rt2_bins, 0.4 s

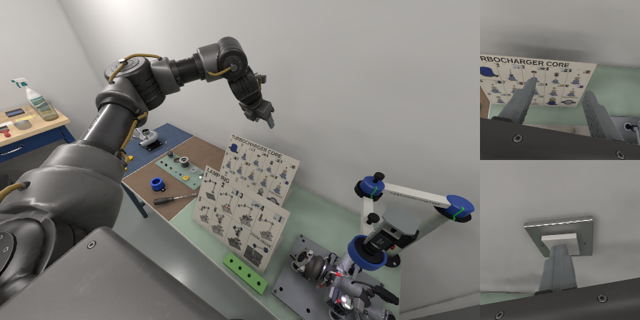R 794 -550 390, 86 5 -50, 5 -100 -1, 0. L 698 253 485, 55 -15 -82, -26 -96 0, 62. Base. Camera 124 41 826, 65 36 -67, 49 -87 0

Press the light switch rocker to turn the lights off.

0 136 127 128 128 128 128 254 128 128 128 128 128 128 112 128 128 128
